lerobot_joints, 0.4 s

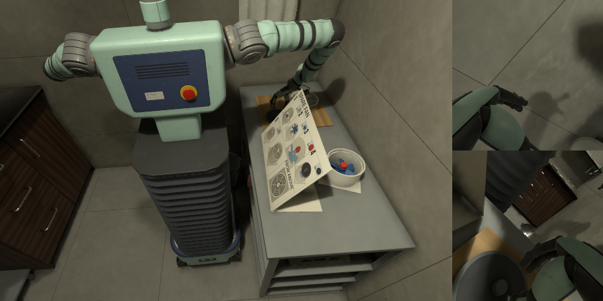R joints 38 86 -90 84 -37 51 39, 283 -452 79, 0 0 -100, 11 99 0, 35, tips 13 15 104, 20 63 105, 6 63 105. L joints 43 57 -47 133 70 -109 107, 414 177 270, 0 0 -100, -100 0 0, 81, tips 13 10 103, 18 -89 104, 3 -89 105. Torso joints 317. Base. Camera -646 -131 817, 67 -2 -74, -9 -100 -4
{"right_j1.pos": 38.3, "right_j2.pos": 86.2, "right_j3.pos": -90.2, "right_j4.pos": 84.5, "right_j5.pos": -36.6, "right_j6.pos": 50.8, "right_j7.pos": 38.6, "right_grip.pos": 43, "right_thumb_x.pos": 13.0, "right_thumb_y.pos": 15.5, "right_thumb_z.pos": 104.0, "right_index_x.pos": 20.5, "right_index_y.pos": 62.9, "right_index_z.pos": 104.9, "right_middle_x.pos": 5.7, "right_middle_y.pos": 63.2, "right_middle_z.pos": 105.0, "left_j1.pos": 42.9, "left_j2.pos": 56.8, "left_j3.pos": -46.9, "left_j4.pos": 132.7, "left_j5.pos": 69.6, "left_j6.pos": -109.5, "left_j7.pos": 106.7, "left_grip.pos": 100, "left_thumb_x.pos": 12.7, "left_thumb_y.pos": 10.3, "left_thumb_z.pos": 103.3, "left_index_x.pos": 17.8, "left_index_y.pos": -89.0, "left_index_z.pos": 104.3, "left_middle_x.pos": 3.5, "left_middle_y.pos": -89.5, "left_middle_z.pos": 105.3, "t1.pos": 317.5, "forward.pos": 0.0, "left.pos": 0.0, "turn_left.pos": 0.0}

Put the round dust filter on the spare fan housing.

{"right_j1.pos": 35.4, "right_j2.pos": 80.1, "right_j3.pos": -89.5, "right_j4.pos": 77.6, "right_j5.pos": -35.3, "right_j6.pos": 50.9, "right_j7.pos": 35.2, "right_grip.pos": 43, "right_thumb_x.pos": 12.4, "right_thumb_y.pos": 14.8, "right_thumb_z.pos": 103.8, "right_index_x.pos": 20.5, "right_index_y.pos": 63.0, "right_index_z.pos": 104.9, "right_middle_x.pos": 5.4, "right_middle_y.pos": 63.7, "right_middle_z.pos": 105.1, "left_j1.pos": 42.9, "left_j2.pos": 56.9, "left_j3.pos": -46.8, "left_j4.pos": 132.8, "left_j5.pos": 69.5, "left_j6.pos": -109.5, "left_j7.pos": 106.7, "left_grip.pos": 100, "left_thumb_x.pos": 12.7, "left_thumb_y.pos": 10.3, "left_thumb_z.pos": 103.3, "left_index_x.pos": 17.8, "left_index_y.pos": -89.0, "left_index_z.pos": 104.3, "left_middle_x.pos": 3.5, "left_middle_y.pos": -89.5, "left_middle_z.pos": 105.3, "t1.pos": 317.5, "forward.pos": 0.0, "left.pos": 0.0, "turn_left.pos": 0.0}
